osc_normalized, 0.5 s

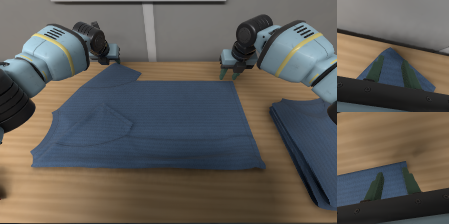R 711 -241 843, 24 1 -97, -1 -100 -1, 41. L 815 245 843, 58 -1 -81, -1 -100 0, 39. Base. Head 0 52. Camera 204 0 1257, 62 0 -79, 0 -100 0

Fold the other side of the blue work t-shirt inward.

[0.044, -0.020, -0.120, 0.000, 0.000, 0.000, 0.26, 0.072, 0.010, -0.107, 0.000, 0.000, 0.000, 0.29, 0.000, 0.000, 0.000, 0.000, 0.000]
